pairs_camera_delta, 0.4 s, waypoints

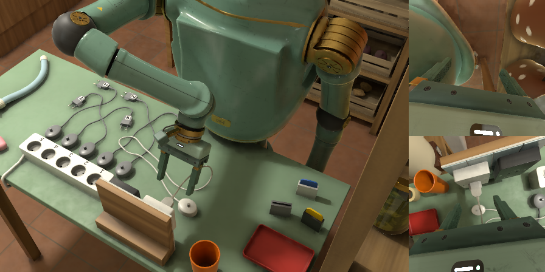R -68 109 1038, -24 89 39, -85 -39 36, 73. L 350 286 1605, 0 67 74, 67 55 -50, 110. Camera 1802, 0 -67 -74

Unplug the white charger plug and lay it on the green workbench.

R: position x=-15 y=+44 z=+18 rotation rx=+0.0 ry=-0.4 rz=-0.4 | L: position x=+0 y=+0 z=+0 rotation rx=-0.1 ry=+0.0 rz=-0.1 grip=+1
